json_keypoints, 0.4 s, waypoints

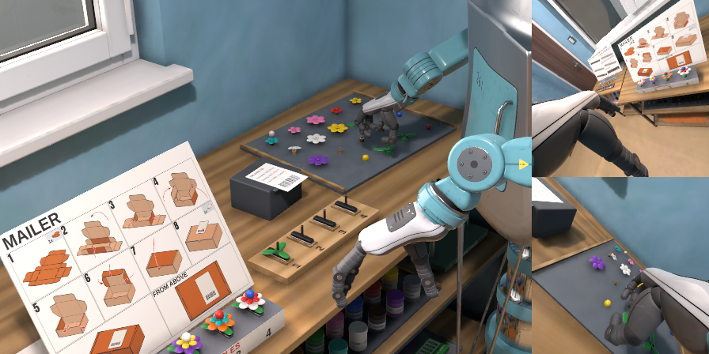R 202 -473 64, 0 0 -100, 64 -77 0, 17, tips 17 24 106, 17 70 107, 7 44 74. L 408 387 293, 0 0 -100, -99 12 0, 96, tips 15 12 123, 21 -106 124, 4 -106 125. Base. Camera 654 1257 971, -9 -87 -49, -99 13 -4
{"right": {"points": [202.4, -473.4, 184.1, 190.4, -458.9, 64.1, 214.3, -487.5, 64.1], "thumb": [16.6, 24.4, 106.3], "index": [17.0, 69.7, 107.5], "middle": [6.7, 43.6, 73.8]}, "left": {"points": [408.1, 386.8, 413.5, 350.7, 394.2, 293.4, 465.9, 380.5, 293.5], "thumb": [15.2, 12.0, 123.1], "index": [21.2, -105.7, 124.2], "middle": [4.1, -106.2, 125.3]}, "base": [0.0, 0.0, 0.000]}

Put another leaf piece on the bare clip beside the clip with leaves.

{"right": {"points": [155.6, -531.5, 155.2, 144.2, -516.6, 35.2, 166.9, -545.8, 35.1], "thumb": [16.7, 24.3, 106.3], "index": [17.0, 70.0, 107.4], "middle": [6.7, 43.6, 74.0]}, "left": {"points": [408.3, 386.7, 413.5, 350.9, 394.2, 293.5, 466.1, 380.5, 293.5]}, "base": [0.1, 0.1, 0.000]}
